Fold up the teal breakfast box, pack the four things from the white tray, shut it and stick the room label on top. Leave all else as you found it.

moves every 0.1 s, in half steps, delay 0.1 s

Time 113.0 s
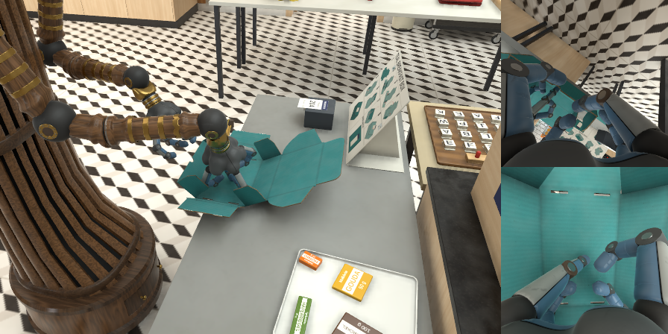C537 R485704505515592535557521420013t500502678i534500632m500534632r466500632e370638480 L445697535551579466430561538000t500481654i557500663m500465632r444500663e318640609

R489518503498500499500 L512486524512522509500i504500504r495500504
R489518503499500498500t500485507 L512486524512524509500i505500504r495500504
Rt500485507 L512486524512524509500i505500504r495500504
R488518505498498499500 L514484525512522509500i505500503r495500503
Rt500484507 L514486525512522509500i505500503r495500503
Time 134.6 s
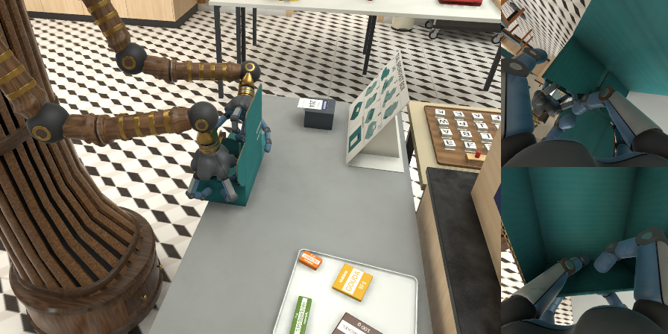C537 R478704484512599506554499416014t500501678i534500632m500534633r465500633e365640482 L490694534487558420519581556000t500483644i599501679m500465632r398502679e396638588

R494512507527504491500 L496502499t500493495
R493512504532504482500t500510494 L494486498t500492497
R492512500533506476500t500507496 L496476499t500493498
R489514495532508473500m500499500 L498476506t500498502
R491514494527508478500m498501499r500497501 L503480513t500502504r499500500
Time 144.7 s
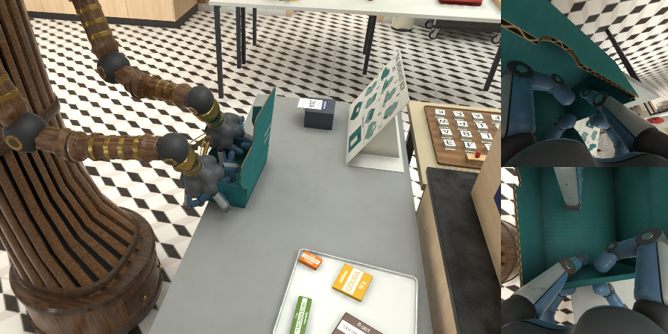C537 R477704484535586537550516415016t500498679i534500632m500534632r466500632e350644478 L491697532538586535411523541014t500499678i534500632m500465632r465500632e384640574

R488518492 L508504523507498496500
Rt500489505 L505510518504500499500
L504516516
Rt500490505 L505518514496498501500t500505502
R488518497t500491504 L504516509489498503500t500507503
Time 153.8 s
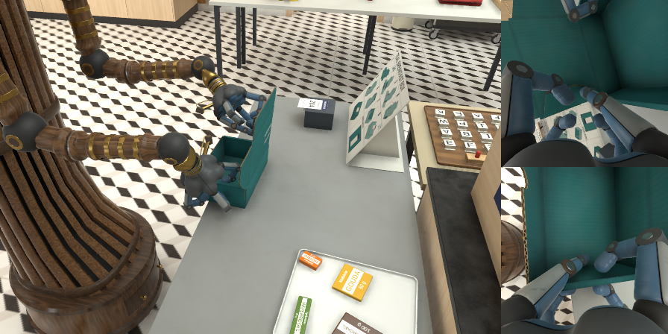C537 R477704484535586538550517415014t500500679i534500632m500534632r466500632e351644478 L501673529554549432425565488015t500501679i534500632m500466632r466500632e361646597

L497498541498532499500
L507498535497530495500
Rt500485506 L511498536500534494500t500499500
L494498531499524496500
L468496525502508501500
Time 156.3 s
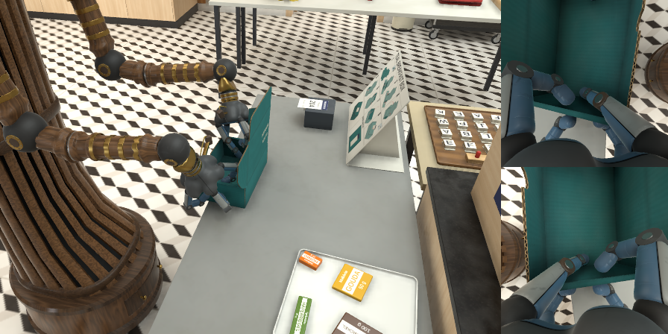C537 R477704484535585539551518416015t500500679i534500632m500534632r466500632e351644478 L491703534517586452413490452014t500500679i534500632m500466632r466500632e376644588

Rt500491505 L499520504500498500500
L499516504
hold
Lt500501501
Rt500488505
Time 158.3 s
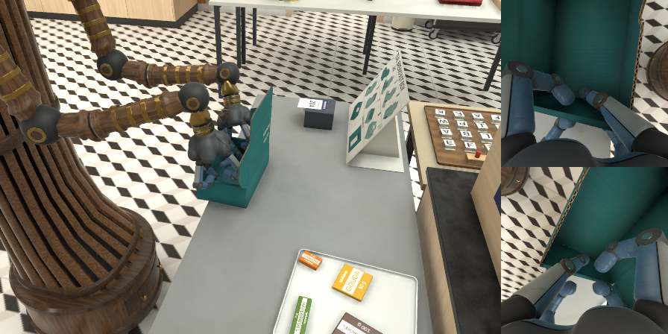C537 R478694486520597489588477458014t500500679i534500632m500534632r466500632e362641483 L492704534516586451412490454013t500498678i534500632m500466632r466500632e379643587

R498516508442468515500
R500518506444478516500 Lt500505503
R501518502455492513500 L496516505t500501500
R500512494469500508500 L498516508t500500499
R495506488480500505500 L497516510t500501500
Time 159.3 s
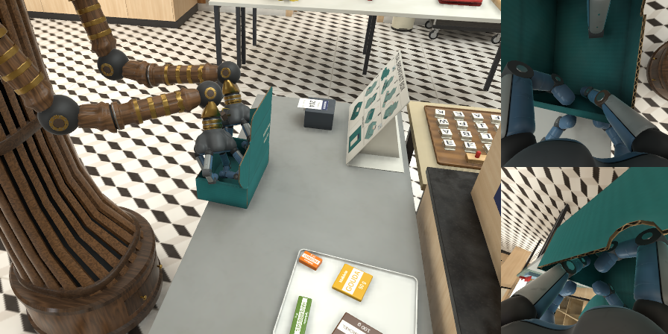C537 R477699484511584447596477485010t500505676i534500632m500534632r466500632e370638489 L493704535517586451412490453017t500502679i534500632m500466632r466500632e379643587

R500516494514502495500t500493504 L493518504
R499516498521502493500t500492505 L494518500t500502502
R499518502524500494500t500492504r501500502 L493518496t500502502
R499522502518500496500t500495503r501500503 Lt500502502
R498524501509500498500t500500499 Lt500505503
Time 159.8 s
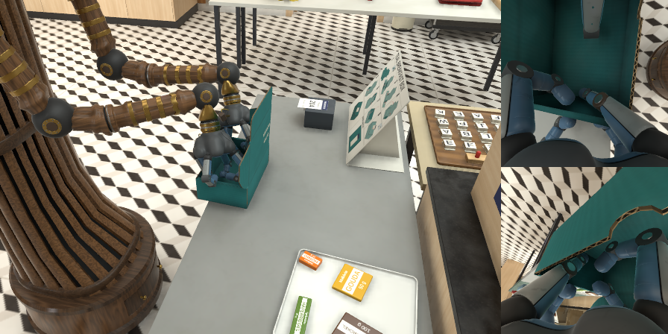C537 R478701485515590459595475480018t500497681i534500632m500534632r465501625e367639487 L492704534516586451412491454012t500497677i534500632m500466632r466500632e379643587

R498524499t500503498r501499506 Lt500507504
Rr501499508
R498508501504500499500r501499510
R497492503507500498500r501499511
R499480504509500496500r501499510
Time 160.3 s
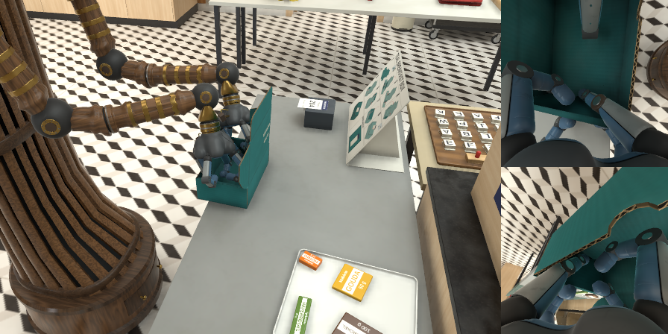C537 R478699486515591462595476480015t500500679i534500632m500534632r466500629e367639486 L492704534517586451412491454011t500497677i534500632m500466632r466500632e378644587

R501472504512500495500r500499509
R501476504509500496500 L498516501
Rr500500499 Lt500508504
Rr500501496
Rr500501495 Lt500509504
R498498499502502501500 Lt500509504
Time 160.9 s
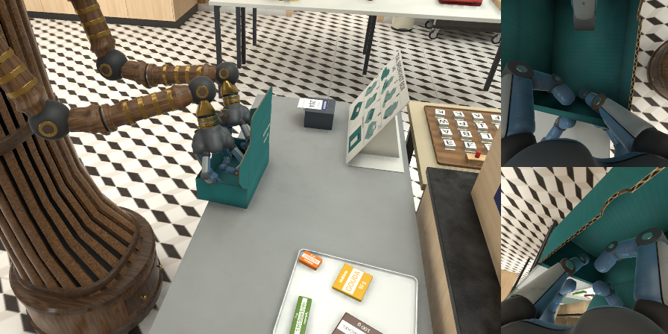C537 R478695487517593467594475478015t500500679i534500632m500534632r466500634e365640486 L492704534517586452412491454012t500497677i534500632m500466632r466500632e378644588

R501480496513510499500 Lt500511504
R506460493524520496500 Lt500510505
R505450489530530496500 Lt500509504
R504450485534534497500 Lt500511506
R501458480534534499500 Lt500510505
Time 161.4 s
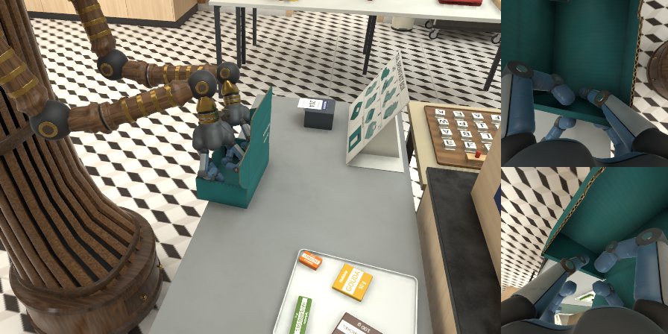C537 R479687485515597482588478458015t500500679i534500632m500534632r466500632e367639484 L493704534516586451412491454014t500499677i534500632m500466632r466500632e379643587

R496470476531534502500
R496486478526528503500 Lt500510506
R496500482520520503500 Lt500511506
R497510489510512503500 Lt500510506
R499516498
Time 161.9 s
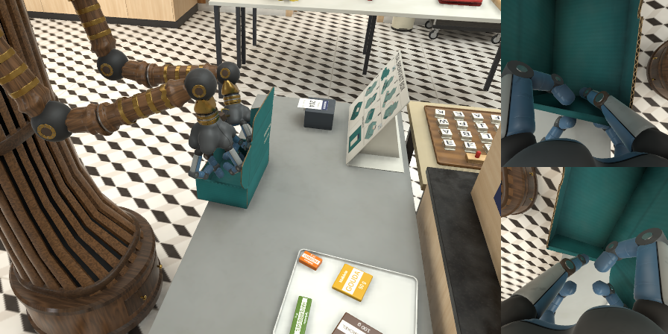C537 R478682481512599501574492433015t500500679i534500632m500534632r466500632e369639482 L493704535516586451412491454014t500499678i534500632m500466632r466500632e378643588

R500522500m499501500
R500524500
R498524499
R499528498
Rm501500500 Lt500513506
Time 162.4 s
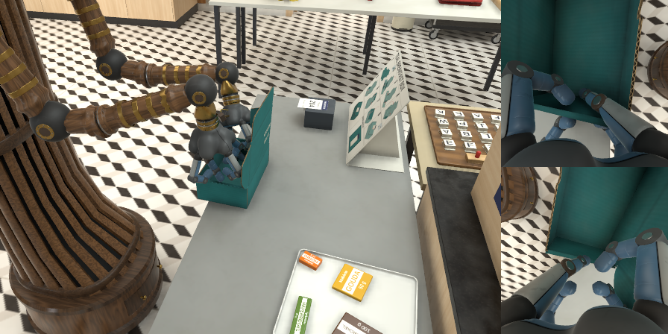C537 R478686482512599502574492433011t500504676i534500632m499535632r466500632e368639482 L492704534517586452412492454012t500498678i534500632m500466632r466500632e378643587

hold
R502510494 Lt500514506
R502496494t500492505 Lt500514506
R499482496t500491505
R497472497500498500500t500491505
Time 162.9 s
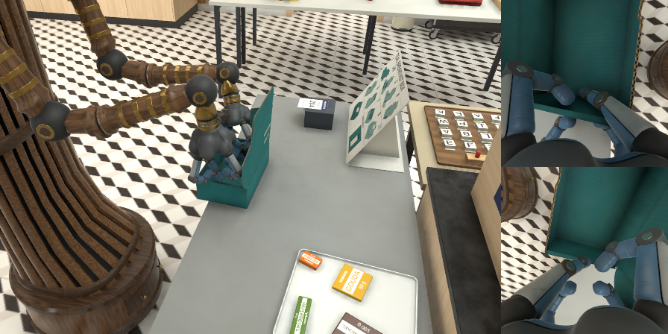C537 R479685481512599501574492433013t500502678i534500632m500535632r466500632e369639482 L493704535516586451412491454015t500500678i534500632m500466632r466500632e379644587

R494474490498484493500t500498502 Lt500511506
R491482481495466486500t500502499
R486488474493450479500
R488486468492440475500 Lt500512506
R487486463490434475500 Lt500513506
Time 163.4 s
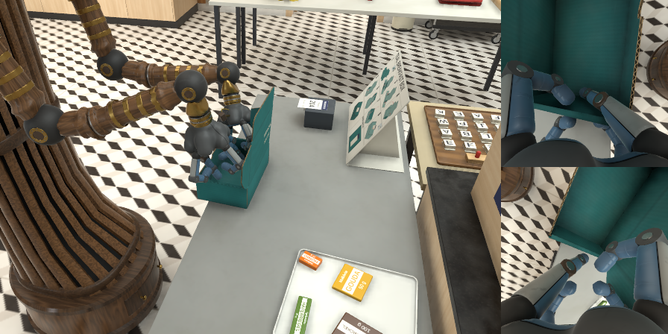C537 R477679476523597503588480458016t500499679i534500632m500535632r466500632e359642479 L493704535517586451412491454014t500499678i534500632m500466632r466500632e378644587

R487486463491432473500
R485486463491434473500
R486484461491434473500 Lt500514507
R497486458495432472500
R511488453499432473500
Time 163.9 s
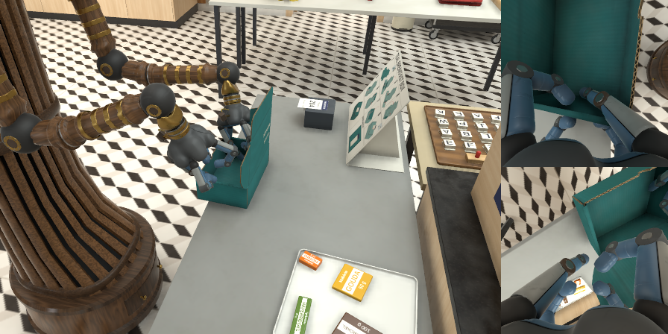C537 R474675466542589516587455521016t500499679i534500632m500535632r466500632e348645475 L493704535517586451412491454014t500499678i534500632m500466632r466500632e379643587

R532494442508434479500
R552498437517436484500e604472460 Lt500516507
R557498441521442485500
R550496452518450488500
R530496467510470492500
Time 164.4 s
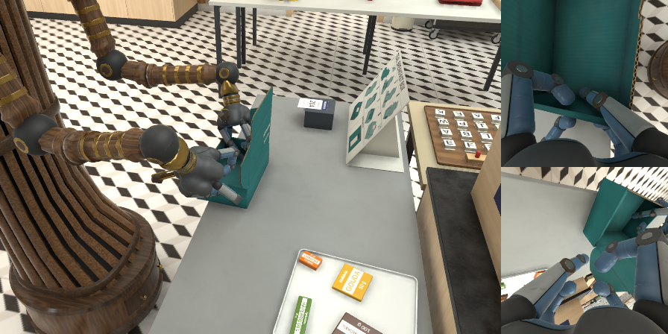C537 R485674452538577552552436557016t500499679i534500632m500535632r466500632e372636464 L493704535517586452412491454015t500500678i534500632m500466632r466500632e378644588

hold
R498498501500500500500
R497498503 Lt500515507
R501500502500500500500
R523502500506490500500
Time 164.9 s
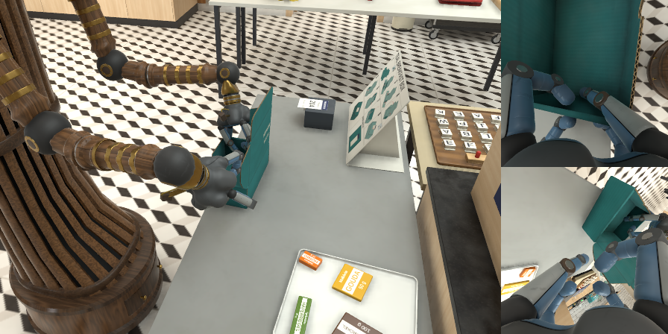C537 R488673449535574558545433559016t500499679i534500632m500535632r466500632e375635462 L493704535517586451412491454015t500500678i534500632m500466632r466500632e378644587

R548502499513478499500
R555500511513478499500
R544498529511482499500
R519498545510492501500
R497498555510504503500
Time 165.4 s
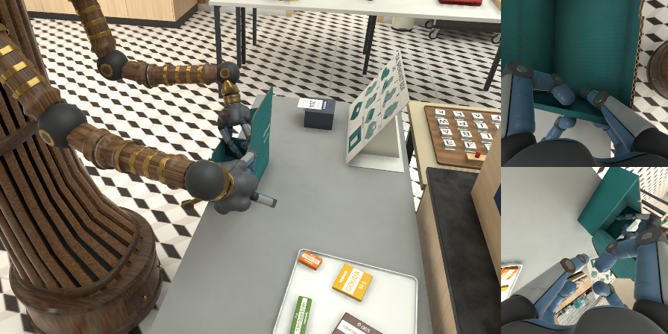C537 R499673454524566571535426558016t500499679i534500632m500535632r466500632e390624456 L493704535517586452412491454015t500500678i534500632m500466632r466500632e378644588

R477502548517526507500
R459502530526550511500 Lt500514507
R449504521531562515500
R452504524533566515500t500501500
R462504533532562513500 Lt500516507
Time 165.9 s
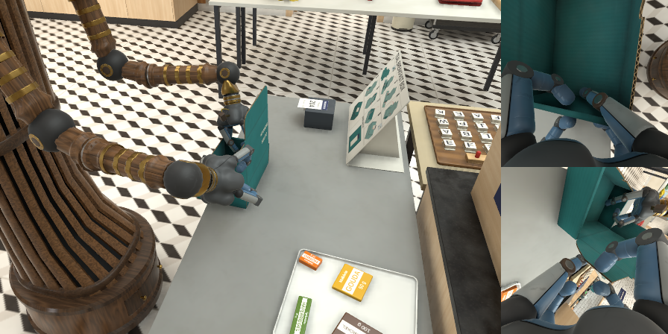C537 R491673463546555570559422523015t500500679i534500632m500535632r466500632e365640469 L493704534517586452412491454014t500499679i534500632m500466632r466500632e378644588

R469502539530556512500
R478500544528554512500 Lt500516507
R484502550525552513500t500498501 Lt500515506
R495502557520550512500t500497501 Lt500514506
R507502564510548509500t500496502
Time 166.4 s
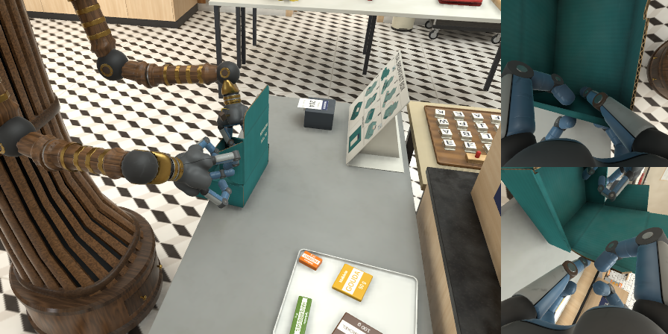C537 R485673473571549550567432471010t500505676i535500632m500535632r466500632e336646476 L493704535517586451412491454016t500501679i534500632m500466632r466500632e379644587

R518500563505548505500t500494503
R535498555505546497500t500493504 Lt500513506
R548498544503544490500
R550500530501540490500t500495502 Lt500512506
R549498517501534490500t500498501
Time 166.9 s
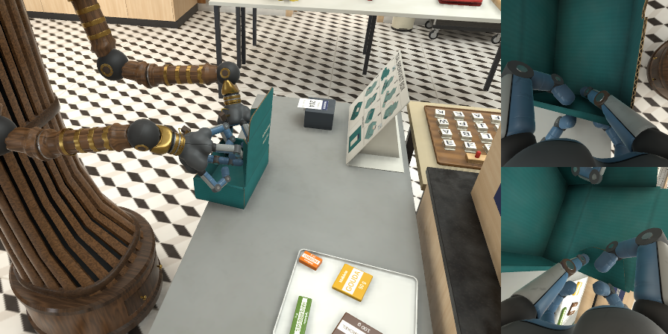C537 R495674486586547519548435442017t500498680i534500632m500535632r466500632e331647478 L493704535516586451412491454016t500501679i534500632m500466632r466500632e379644587

R545498508501526490500 Lt500511506
R538498504501518490500
R523498500500510492500t500501500
R506498500499502498500t500502499
R485498500499494504500
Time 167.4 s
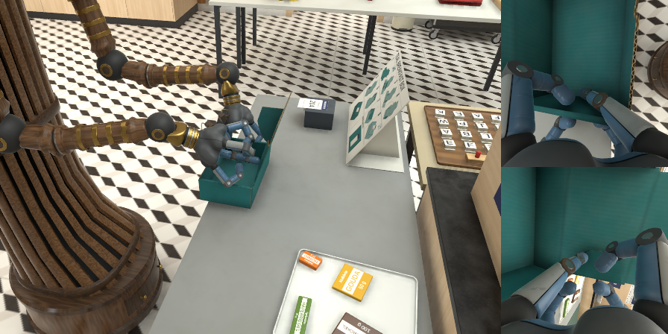C537 R504674487591541503533432434019t500496681i534500632m500535632r466500632e335647479 L493704534517586452412492453013t500499678i534500632m500466632r466500632e378644587

R469498498498488506500t500503499
R458500495498478508500t500503499
R451500489499470510500t500502499
R450498478499462510500t500502499 Lt500514507
R449498467498456508500t500499500 Lt500515507
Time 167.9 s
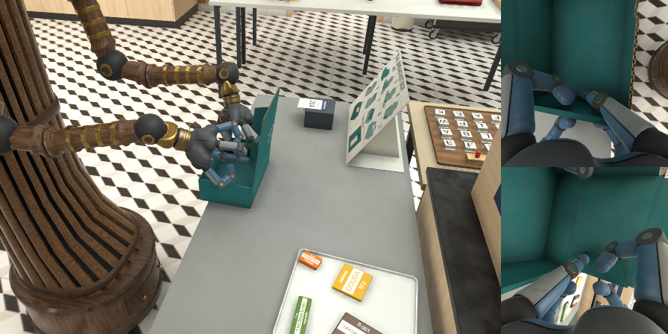C537 R494674485586547519549435442014t500501679i534500632m500535632r466500632e329647478 L493704534517586452412492453013t500499678i534500632m500466632r466500632e378644587

R459496466499462502500t500499500
R476496467501470498500
R489498466499468496500
R493500463498466493500
R480498476497476495500 Lt500515507
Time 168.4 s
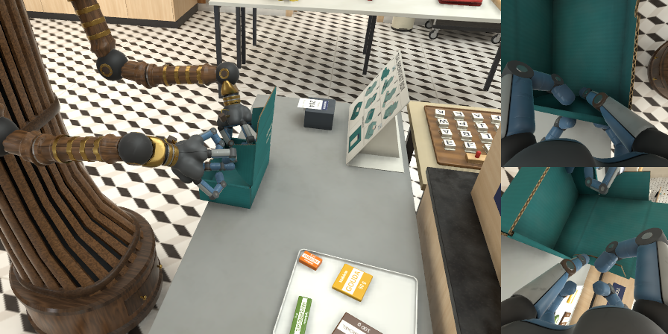C537 R485674477575548545564433462015t500500679i534500632m500535632r466500632e334647476 L493704534517586452412492453014t500499678i534500632m500466632r466500632e378644587

R460496493
R444486501488496507500
R432474500471498515500 Lt500516507
R431464487458496518500
R433460473451490520500
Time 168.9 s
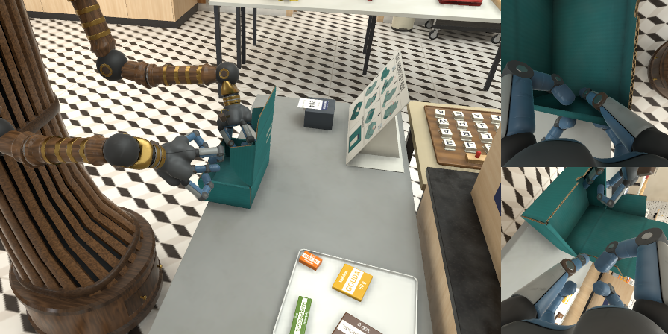C537 R471670474569559543571433478015t500500679i534500632m500535632r466500632e325647476 L493704534517586452412492453014t500499678i534500632m500466632r466500632e379644587

R441462459451484522500
R448464449451480520500
R456466447454478518500 Lt500514507
R464472451460478518500
R478482467474486512500
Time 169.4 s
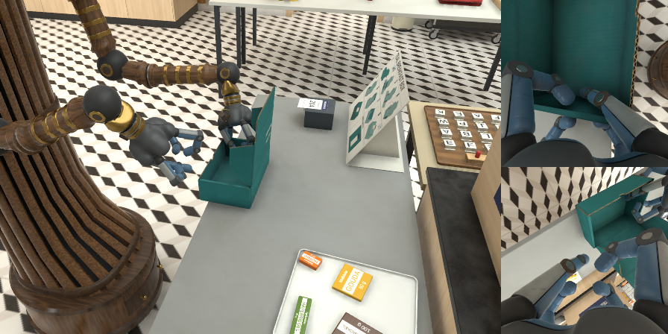C537 R456661461552583520581445519015t500500679i534500632m500535632r466500632e331647476 L493704534517586452412491454014t500499678i534500632m500466632r466500632e379644587

hold
R500498500 Lt500516507
hold
hold
hold
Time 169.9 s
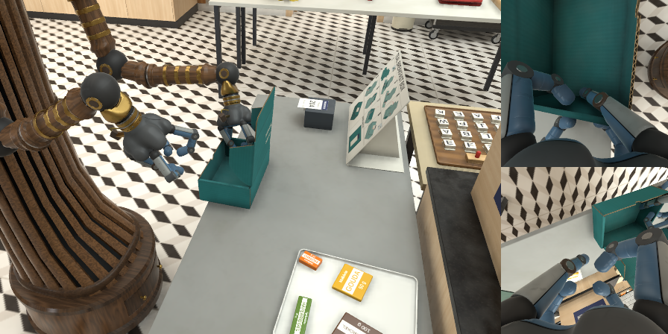C537 R454660458548586516582449526015t500500679i534500632m500535632r466500632e332647476 L493704534517586452412492453015t500500678i534500632m500466632r466500632e379644587

hold
R499498502
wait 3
Rt500489505i503500510m500502510r497500510 Lt500514507
Rt500462512i518500533m500518533r481500533
Rt500424510i550499546m500549546r450500546
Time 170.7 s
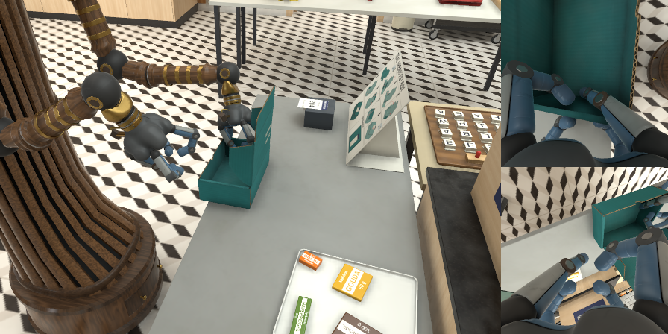C537 R454660458548586516582450526031t500487684i538501644m500538644r462500644e332647476 L493704534517586452412491453014t500499678i534500632m500466632r466500632e379644587

Rt500412498i562499536m500562536r438500536
Rt500428489i557500515m499557515r444500515 Lt500516507
Ri532500501r468500501
Ri515500498m500515498r485500498
Rt500495498m500505499
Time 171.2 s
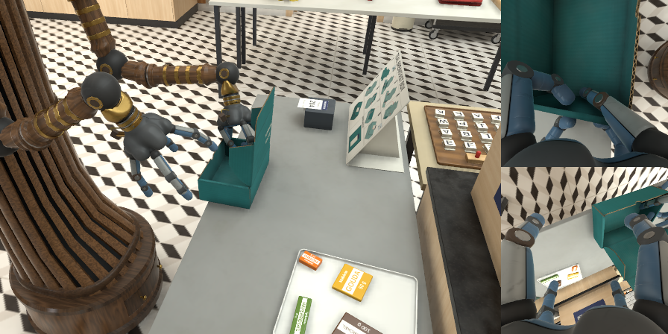C537 R454660458548586516582450526195t500392680i608500679m500608679r393500679e333647476 L493704534517586452412492453015t500500678i534500632m500466632r466500632e379644587

hold
R496502491498494501500t500511499i496500500m500495500r505500500 L496516501499500502500
R494512461493480504500t500515499i490500500m500489500r511500500 L502512501499498502500
R494522430488468507500t500512499i488500500m500488500r512500500 L511508497499496502500
R495528405485458508500t500507500i489500500m500489500r511500500 L523510492499494502500
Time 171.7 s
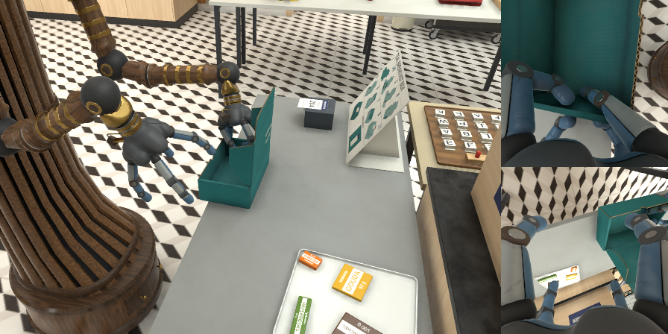C537 R453663450543588517579454540176t500404679i600500679m500599679r401500679e337646475 L494704534518586453413491451019t500504680i534500632m500466632r466500632e380643587

R493532395482450512500t500504500i489500500m500489500r511500500 L530510489499494502500
R491536394480444513500t500504500i489500500m500489500r512500500 L536512489499494502500
R492536400477440515500t500505500i489500500m500489500r511500500 L543512487500494500500
R493536411475438514500t500506500i489500500m500489500r512500500 L547512486500492500500t500506503e540484474
R494536424474438514500t500507500i489500500m500489500r512500500 L547512486498492499500e540482474
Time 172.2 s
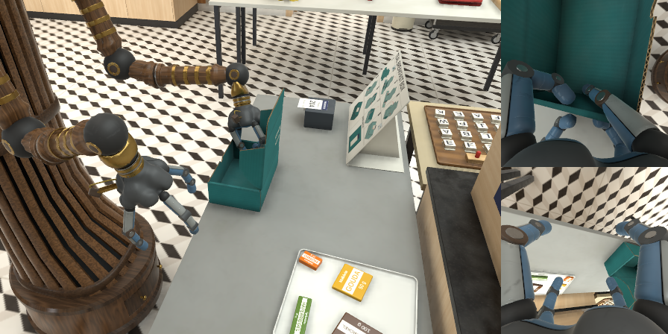C537 R450673422522596519548472583152t500411679i584500679m500583679r417500679e358642468 L505704531520586453416490446022t500507682i534501632m500466632r466500632e389640582

R496534432474438514500t500508500i489500500m500489500r512500500 L545512487498492499500t500503501i500498499
R495532441474438514500t500508500i489500500m500488500r512500500 L542512489501492498500t500502501
R496530447476442512500t500509500i488500500m500488500r512500500 L536512491501492498500t500501500
R497528451478450511500t500509500i488500500m500488500r512500500 L527512493500494500500t500499500
R498522462481458509500t500509500i488500500m500488500r512500500 L513512497t500501500i499499499
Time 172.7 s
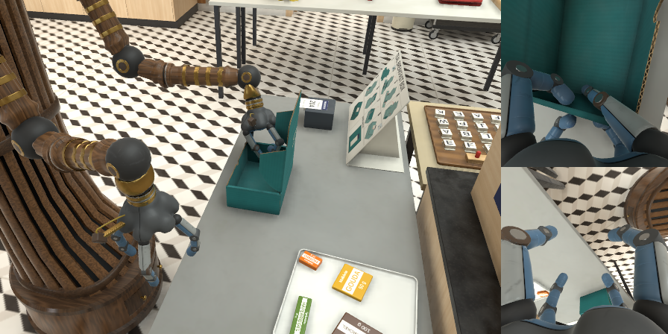C537 R448683404504600506495494600122t500424679i567500679m500566679r435500679e366638462 L516704527523586454420490441020t500505681i535500632m500466632r466500632e397636577

R499514475486470507500t500510500i488500500m500488500r512500500e511496499 Lt500500499
R499506489t500511500i488500500m500488500r512500500 Lt500499499
R498500501496498501500t500512500i488500500m500488500r512500500 Lt500498499
Rt500512500i487500500m500487500r512500500 L499510504t500501501
Rt500512500i489500500m500494500r505500500 Lt500499500
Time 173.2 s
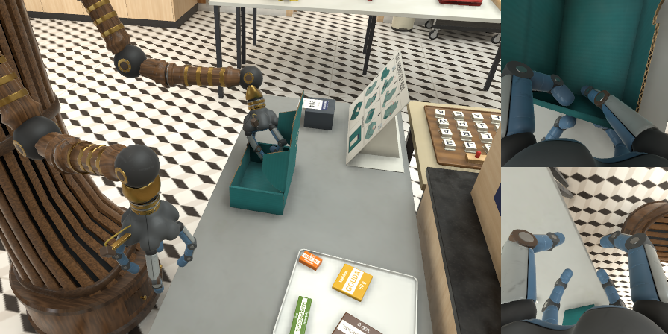C537 R448685400500600500482500598088t500441679i550500679m500549679r452500679e367638462 L516704527523586454420490441018t500503680i534499632m500466632r466500632e398636577

Rt500512500i494500500m500494500r506500500 Lt500498499
Rt500512500i496500500m500496500 Lt500497498
Rt500501499i496500499m500495499r505500499 Lt500496498i500501500
Rt500506498i487500496m500487496r513500496 Lt500496498
Rt500515494i475500490m500475490r525500490 Lt500496498
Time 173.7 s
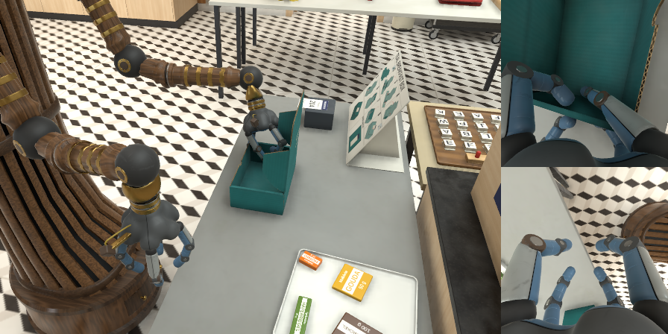C537 R448685401500600500482500598067t500453678i540500678m500540678r461500678e367638462 L517704527523586454420490441015t500500679i534500632m500466632r466500632e398636577

R499498502t500499501i502500501m500502501r497500501 L497502503
Rt500499502 L494480500501506498500
Rt500495503 L490454497501512498500
Rr493500502 L484432498499508498500t500501501
L477424502497500495500
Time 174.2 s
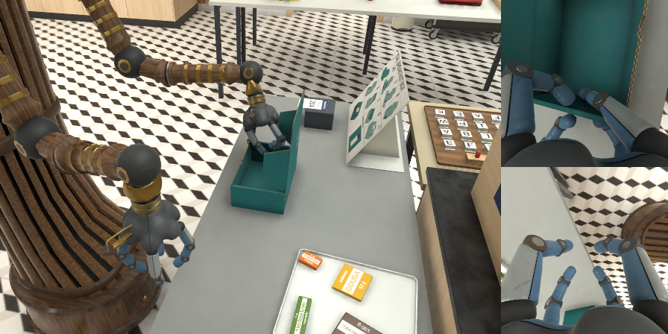C537 R448685401500600500482500598064t500458679i541500679m500541679r459500679e367638462 L515696527522585453417491445013t500499678i534500632m500466632r466500632e396637578

Ri501500500 L471424507496492491500
L470424511493490488500t500501500
L472424517490492485500
L474430526496502484500
L476450541521522485500
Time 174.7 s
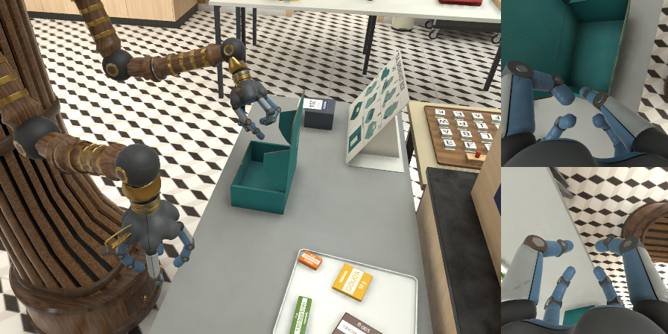C537 R448685401500600500482500598064t500458679i541500679m500541679r458500679e367638462 L508675531535580451419499441015t500500679i534500632m500466632r466500632e383642584

L477468554543540487500
L477474562553548487500
L470472571558550487500
L458470586556548486500
L444472599550542484500
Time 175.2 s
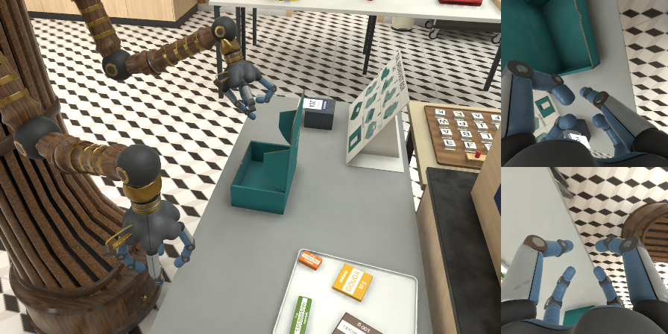C537 R448685400500600500482500598064t500458679i541500679m500541679r458500679e367638462 L500667550532592478406530487015t500500679i534500632m500466632r466500632e382642585

L434478606537532485500
L428482611526522486500
L425484610516516488500
L425486610509512488500
L425486610509510488500
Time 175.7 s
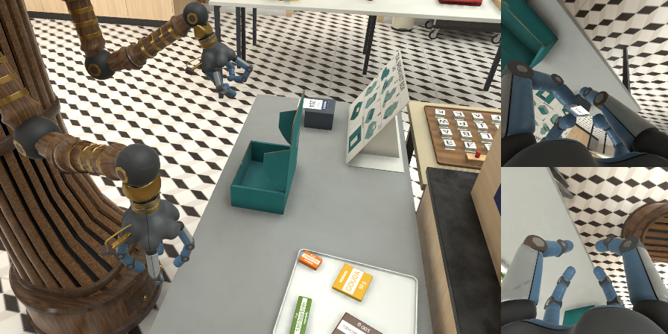C537 R448685401500600500482500598064t500458679i541500679m500541679r458500679e367638462 L481662579542590491411543515015t500500679i534500632m500466632r466500632e359647597

L423486610509510488500
L423486610508510488500
L426486606508510488500
L429488601507510489500e409482531
L437490588506508491500
